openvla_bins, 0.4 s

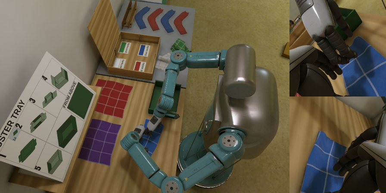R 56 194 1253, 8 46 88, -74 62 -26, 47, tips 15 16 124, 22 78 125, 4 78 125. L -25 233 1239, 1 52 86, -31 82 -49, 46, tips 15 -16 124, 21 -77 126, 4 -78 126. Base. Camera 1256, 0 -52 -85

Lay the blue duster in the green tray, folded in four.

125 155 128 116 93 89 125 128 128 128 128 128 128 128 128 128 133 124 151 131 139 144 123 128 128 128 128 128 128 128 128 128 128 128 128
